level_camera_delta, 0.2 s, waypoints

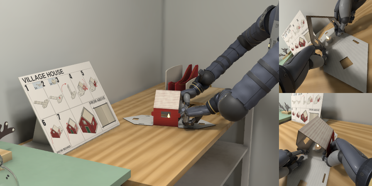R 176 490 1706, -16 76 -63, -97 -2 22, 0, tips 16 41 122, 18 54 123, 8 45 63, -10 43 56, -22 42 51. L 204 528 1589, -28 96 8, 92 29 -27, 0, tips 33 -78 95, 29 -109 122, 5 -40 64, -10 -38 59, -22 -37 55. Base. Camera 520, 0 23 97, 100 0 0

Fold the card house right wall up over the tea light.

R500504502503501497500t506507498i499495498m499500500r500500500l500500500 L502510497497500496500t500500500i498519505m500500500r500500501l500500500 B500500500
